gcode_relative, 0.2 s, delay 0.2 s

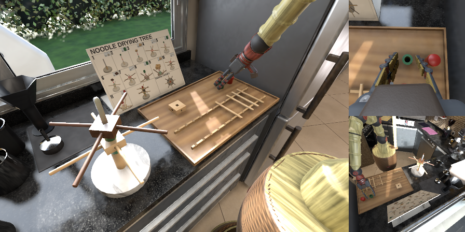R 634 -275 42, 49 7 -87, 14 -99 -1, 54. Camera 115 404 536, 61 -43 -67, -58 -81 -1

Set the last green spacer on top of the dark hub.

G91 G1 X0.0 Y-0.2 Z-0.6 A-0.4 B0.0 C0.0 S19.7
